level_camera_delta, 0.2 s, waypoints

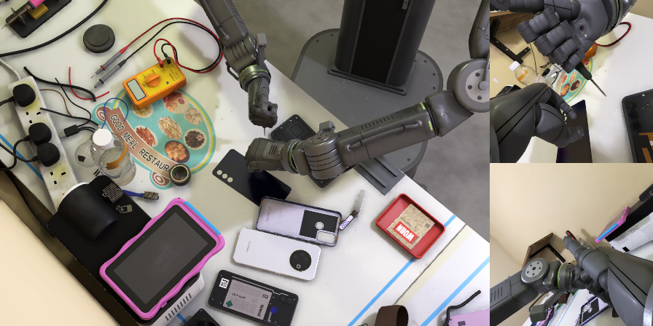R 46 1233 609, 81 -8 -58, -59 -16 -79, 0, tips 59 78 67, 19 36 49, 5 34 43, -10 33 39, -23 30 41. L -10 1342 572, -20 98 7, 92 21 -33, 6, tips 13 -26 104, 13 -53 105, 6 -37 63, -8 -34 55, -18 -33 50. Base. Camera 1380, -3 92 39, 100 3 0

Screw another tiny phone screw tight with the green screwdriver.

R515500550501403501500t495503500i500502498m499503500r500502500l500501499 L500500500500500500501t500500500i500501500m500500500r500500500l500499499 B500500500
